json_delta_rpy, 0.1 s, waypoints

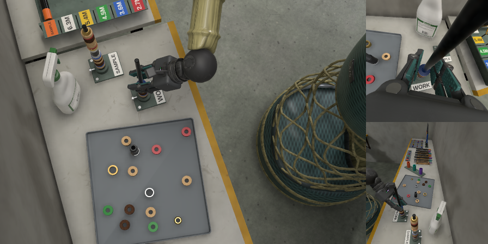R 769 39 146, 71 0 -70, 0 -100 0, 28. Camera 642 452 1371, -1 -24 -97, -100 -8 2

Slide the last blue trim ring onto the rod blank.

{"arm": {"position": {"x": 0.0, "y": 0.1, "z": -4.0}, "rotation": {"roll": 0.0, "pitch": 0.1, "yaw": 0.0}, "grip": 0.39}}
